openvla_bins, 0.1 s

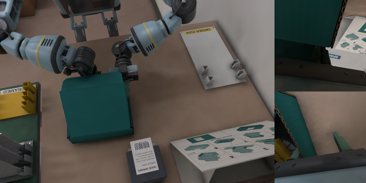R -183 -4 891, 2 52 85, -16 -84 51, 72. L -41 16 775, 12 89 -45, 99 -12 1, 2. Base. Camera 799, 0 -50 -87

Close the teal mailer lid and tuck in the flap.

128 130 130 128 128 128 166 128 128 128 128 128 128 1 128 128 128
